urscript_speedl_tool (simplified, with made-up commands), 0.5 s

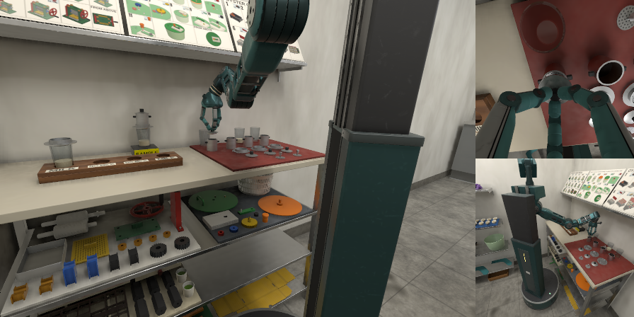R -116 146 1075, 0 100 0, 99 0 -14, 10, tips 0 -13 152, 12 7 151, -11 7 152. Base. Camera 266, 1 26 96, 100 -3 0

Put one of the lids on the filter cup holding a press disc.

speedl(in_tool([-0.002, 0.000, 0.035, 0.00, 0.00, 0.00]), a=5)
rq_move(255)
set_thumb([0.000, 0.000, 0.000])
set_index([0.000, 0.000, 0.000])
set_middle([0.000, 0.000, 0.000])
set_base([0.000, 0.000, 0.000])
